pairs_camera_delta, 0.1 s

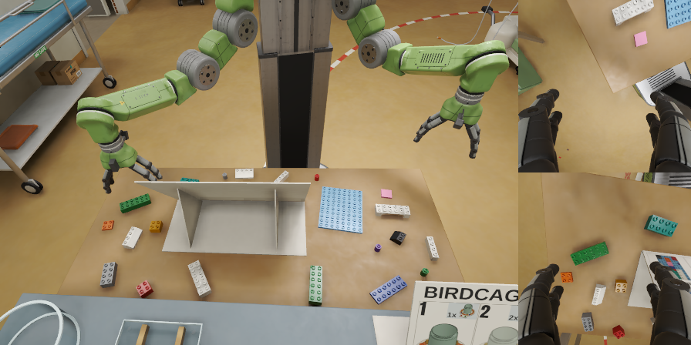R -380 31 937, 7 68 73, 99 -11 0, 126, tips 18 -74 147, 18 74 147, -18 74 147, -18 -74 147. L 545 -88 906, 7 68 73, -85 -34 40, 126, tips 18 74 147, 18 -74 147, -18 -74 147, -18 74 147. Base. Camera 802, -7 -68 -73

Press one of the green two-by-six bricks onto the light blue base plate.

R: position x=+0 y=+2 z=-1 rotation rx=+0.1 ry=+0.0 rz=-0.1 index index_x=+0 index_y=+0 index_z=+0 middle middle_x=+0 middle_y=+0 middle_z=+0 ring ring_x=+0 ring_y=+0 ring_z=+0 | L: position x=+0 y=+2 z=-1 rotation rx=+0.1 ry=+0.0 rz=+0.0 | base forward=-1 left=+0 turn_left=+0.0
